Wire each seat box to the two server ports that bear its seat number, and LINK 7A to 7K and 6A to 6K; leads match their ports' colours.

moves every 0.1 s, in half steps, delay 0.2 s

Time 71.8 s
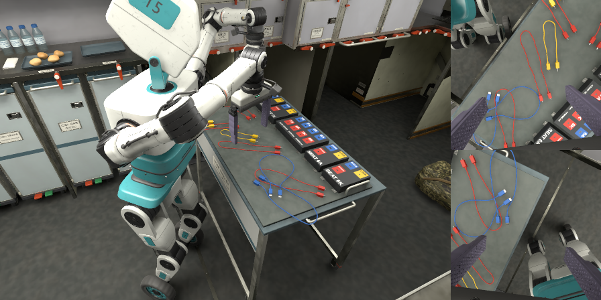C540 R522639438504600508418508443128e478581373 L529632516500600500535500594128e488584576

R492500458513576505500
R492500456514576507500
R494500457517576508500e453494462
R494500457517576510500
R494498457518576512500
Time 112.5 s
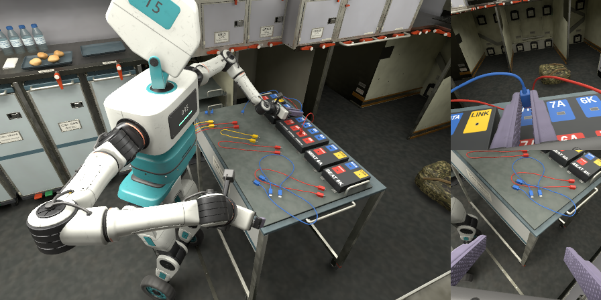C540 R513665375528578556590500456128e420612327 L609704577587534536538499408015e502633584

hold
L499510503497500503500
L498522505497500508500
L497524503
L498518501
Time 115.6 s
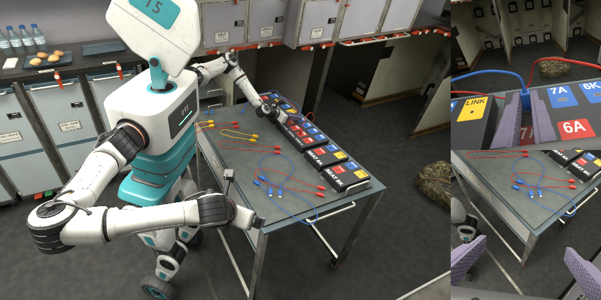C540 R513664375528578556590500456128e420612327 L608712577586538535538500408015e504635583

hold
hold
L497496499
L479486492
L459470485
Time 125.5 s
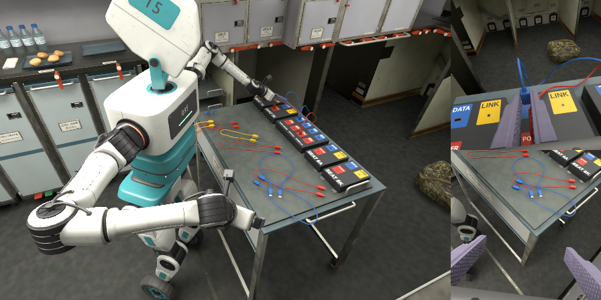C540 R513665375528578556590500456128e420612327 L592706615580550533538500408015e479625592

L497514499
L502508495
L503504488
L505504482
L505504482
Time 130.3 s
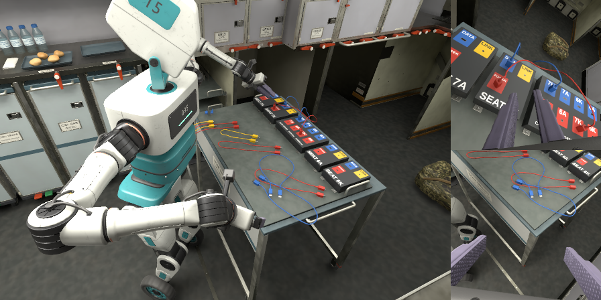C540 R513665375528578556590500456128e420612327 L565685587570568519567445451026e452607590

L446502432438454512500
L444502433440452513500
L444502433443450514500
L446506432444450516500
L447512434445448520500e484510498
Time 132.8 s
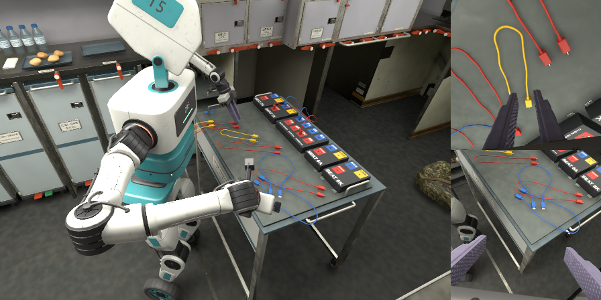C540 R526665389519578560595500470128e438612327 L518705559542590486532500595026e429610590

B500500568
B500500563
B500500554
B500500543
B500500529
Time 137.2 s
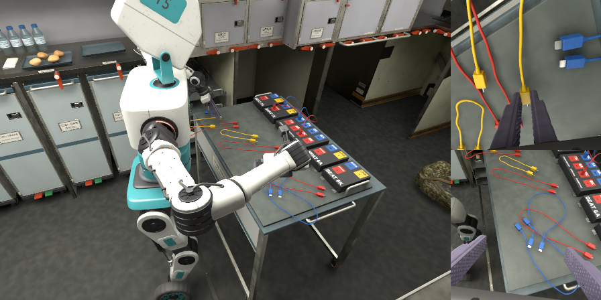C540 R545665423498578563600500503128e485612337 L496719589544590500499500600015e400620594

L534378513508504499500e495502498
L543392518521512498500e516506506
L557416525541526495500e538512516
L570446531559536496500
L577474536565538500500
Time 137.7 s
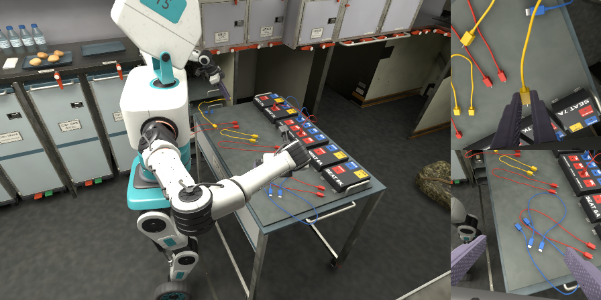C540 R545665423498578563600500503128e485612337 L508690594545589508506488599015e402621595

L580496537567538504500
L581500537568538505500
L581500537568538510500
L580500537568536516500
L582500538568534521500
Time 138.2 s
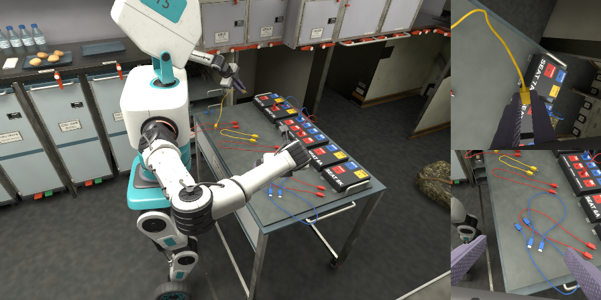C540 R545665423498578563600500503128e485612337 L530685604552575542540436565015e423625602

L584502538565534524500
L585502539565532528500
L586502541565532533500
L587502540561532539500
L592506541556532543500e579514476
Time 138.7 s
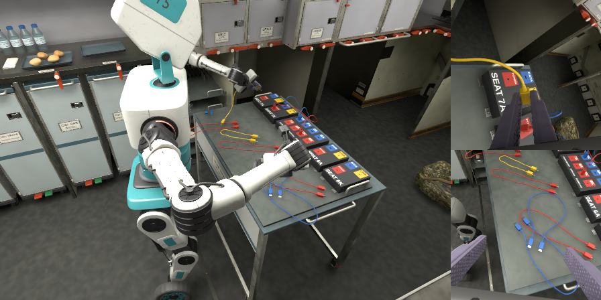C540 R545665423498578563600500503128e485612337 L553685615554553565569428502015e447634602

L594514544551532547500e578506473
L594524544548534551500e573506468
L583542540541534550500e572510464
L566560532535530546500
L542566521525522533500
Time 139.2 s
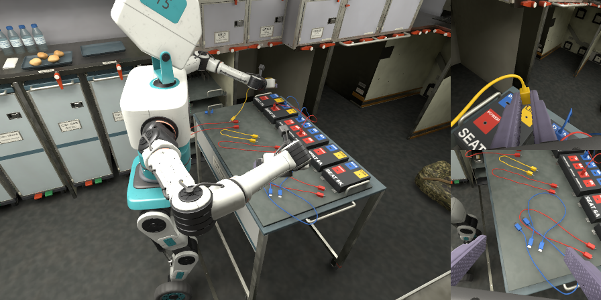C540 R545664423498578563600500503128e485612337 L578689627554543572584475452015e469638595

L517562510511510515500
L502544504
L498520501
hold
hold
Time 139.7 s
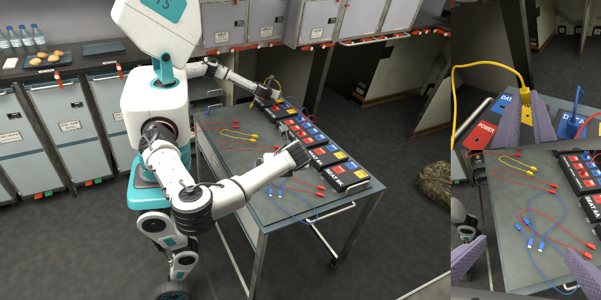C540 R545664423498578563600500503128e485612337 L586703630555543572580500440015e480643587

hold
hold
L498500501501500502500
hold
hold
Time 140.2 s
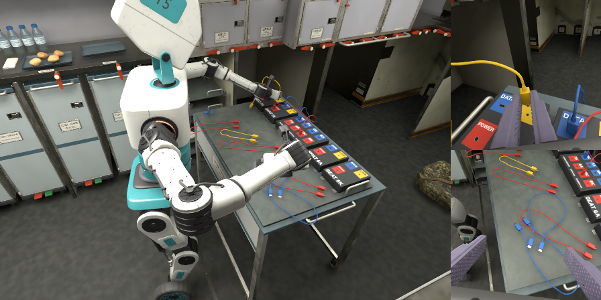C540 R545665423498578563600500503128e485612337 L586703630555543572580500440015e480644587

hold
L499514503498500501500
L498526505
L499526503
L499518498
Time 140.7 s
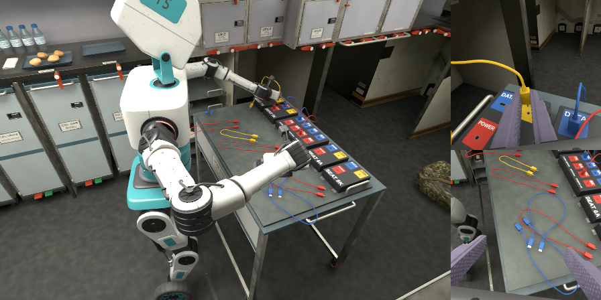C540 R545665423498578563600500503128e485612337 L585705631554544572580500440015e481644587

L499512498501500502500
L500510500
L500514500498500501500
L498518501498500501500
L498516501499500503500
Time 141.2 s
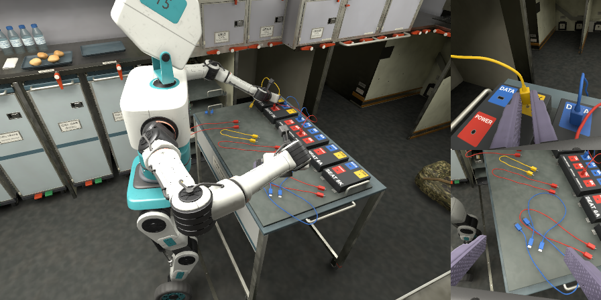C540 R545665423498578563600500503128e485612337 L585709631554544572580501440015e482646586

hold
hold
hold
L497526499497500503500
L497544499495500504500
L497556497492500508500
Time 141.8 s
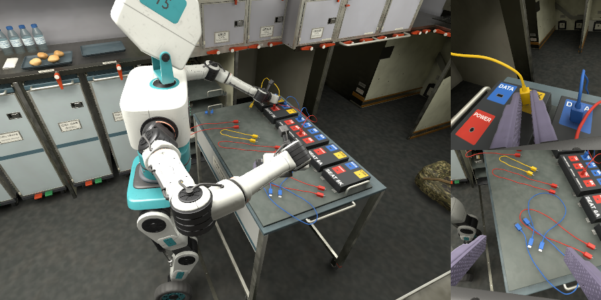C540 R545665423498578563600500503128e485612337 L585711631554545571580501439015e482647585

L497560497
L495560498
L495558498
L497542499492502508500
L497522499494502507500
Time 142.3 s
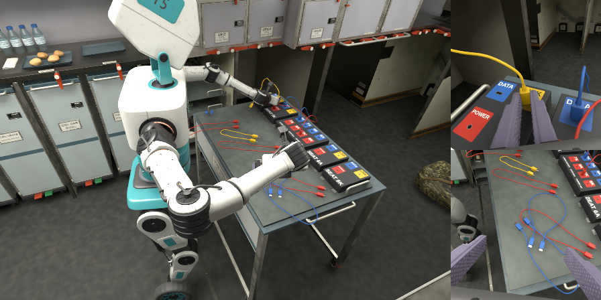C540 R545664422499577563600500503128e485612337 L585712631554543572580500440015e483649583

L498508501497502503500
L501498502
hold
L500502500
L498504501
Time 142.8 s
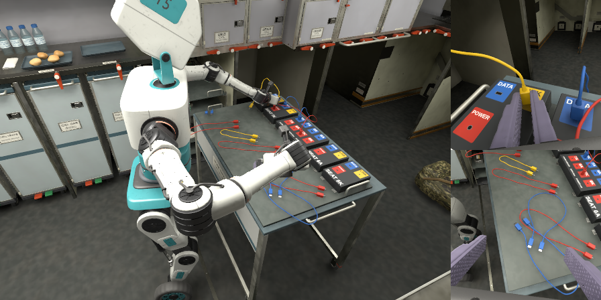C540 R545665423498578563600500503128e485612337 L585712631554545571579500439015e482648585

hold
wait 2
L500504500501500502511
hold
hold
L498504501498500501500
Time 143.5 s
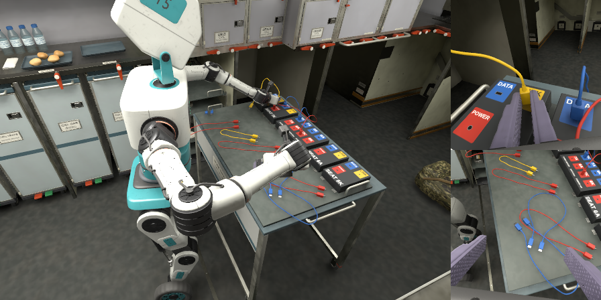C540 R545664423498578563600500503128e485612337 L585712631554544571579501439015e482648585

hold
hold
L493490490
L479476472
L471450464e473466529
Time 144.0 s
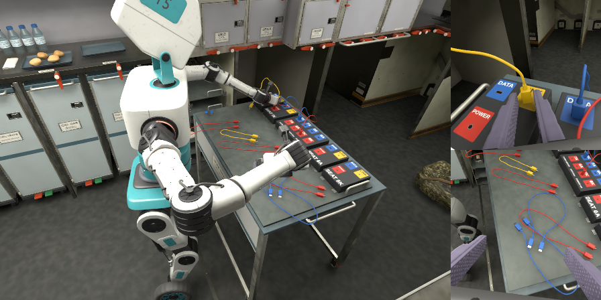C540 R545664423498578563600500503128e485612337 L585713631554545571579501439026e482648585

L470422467498498501500
L465404480490496507500
L458396499479494516500
L444404516465490526500
L428426525456486534500
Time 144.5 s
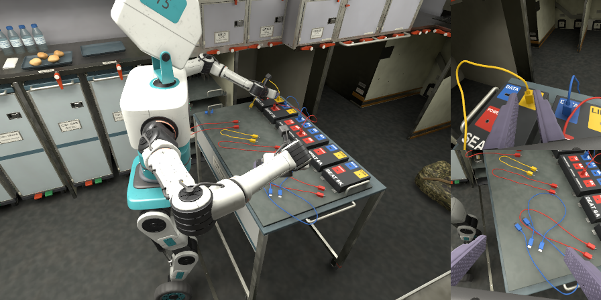C540 R545665423498578563600500503128e485612337 L578697623552548570580500440026e474639593

L412452529450482539500
L401478532445478544500
L397496534446476546500
L398500531451476543500
L402500530460476537500
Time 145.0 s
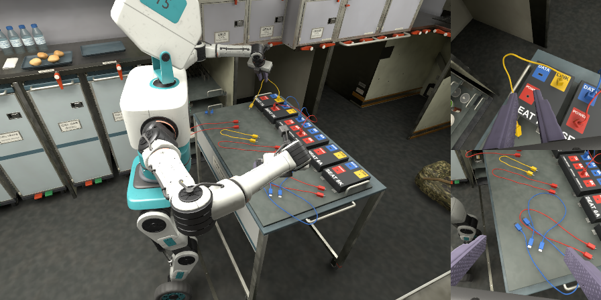C540 R545665423498578563600500503128e485612337 L556680630522585547588504452026e467626597

L407500527469478533500
L412500528474480531500
L407500532481478526500
L393500536487476521500
L390500537495478513500
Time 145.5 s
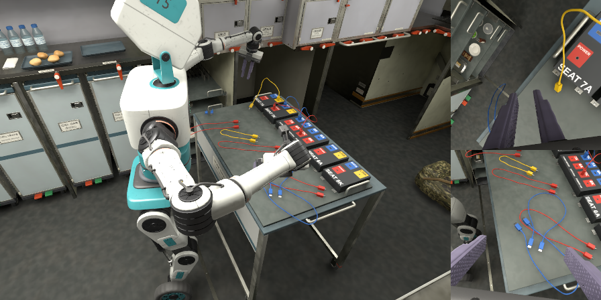C540 R545664423498578563600500503128e485612337 L530680638484598512592519467026e477623591

L398500536501480506500e414502542
L416500528504482500500
L440500517504486500500
L465500511503490501500
L487500506
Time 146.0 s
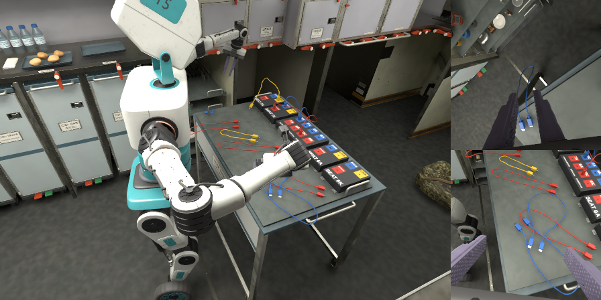C540 R545665423498578563600500503128e485612337 L503680646473596502595527484026e462623598

hold
hold
hold
B500500494
B500500480
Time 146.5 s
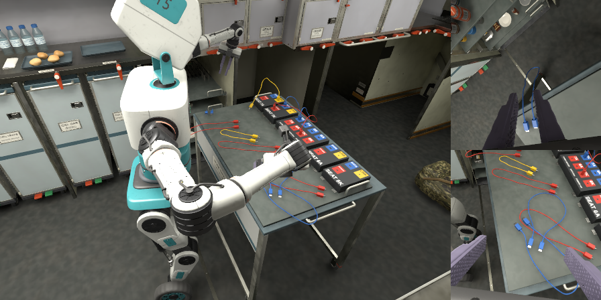C540 R545664423498578563600500503128e485612337 L498680648472596502595528489026e458623600

R499500498 L501500497 B500500462
L503498497 B500500448
R500500496 L503498497500502500500 B500500441
L502500499 B500500442
R500500500 B500500450
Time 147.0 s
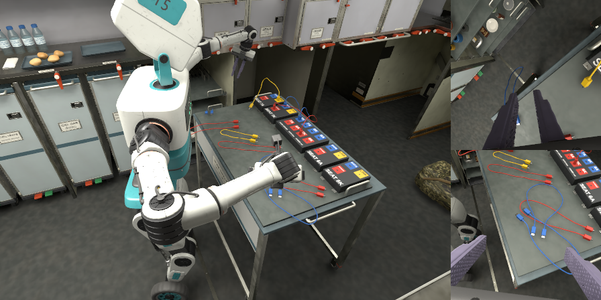C540 R539664409506578563599500490128e472612332 L521680638473596505593528476026e472623596

B500500464
B500500482
L497500503
R502500504
hold
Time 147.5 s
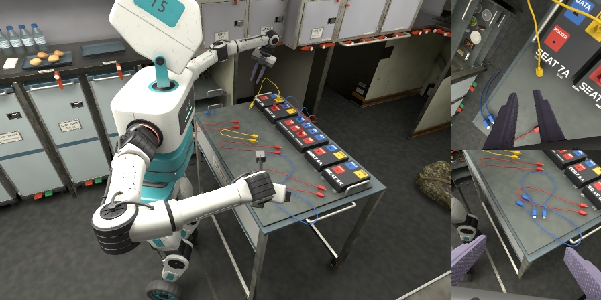C540 R530665394515578561597500476128e449613327 L545680623474596509589528463026e494623588

hold
L500500500
hold
L500502500500498500500
hold
hold
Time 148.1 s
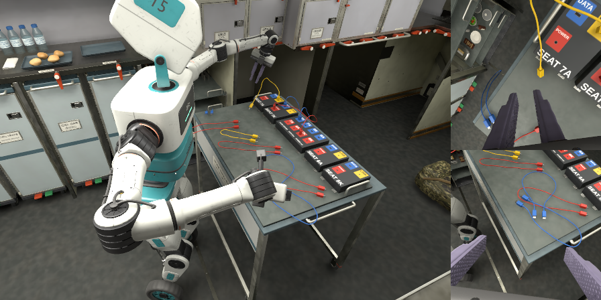C540 R531665395515578561597500476128e450612328 L544680624474596509589527463026e493623588

L500522500
L498546501
L497570503
L499584503
L498590501
